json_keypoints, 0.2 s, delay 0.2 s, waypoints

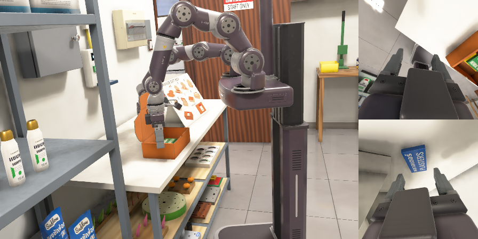R 562 -477 833, 5 -49 -87, 99 11 -1, 74. L 422 239 925, 0 0 -100, 15 -99 0, 73. Base. Camera 290 1440 1339, 4 -96 -27, -100 -1 -9
{"right": {"points": [556.7, -418.3, 937.2, 515.5, -482.7, 833.4, 608.9, -472.0, 832.3]}, "left": {"points": [421.3, 238.5, 1044.7, 428.4, 193.1, 924.5, 414.7, 284.8, 924.8]}, "base": [0.0, 0.0, 0.000]}

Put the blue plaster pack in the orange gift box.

{"right": {"points": [557.5, -416.5, 901.8, 515.9, -480.7, 798.1, 609.5, -471.2, 797.3]}, "left": {"points": [421.3, 238.4, 1044.7, 428.3, 193.0, 924.5, 414.6, 284.7, 924.9]}, "base": [0.0, 0.2, 0.001]}
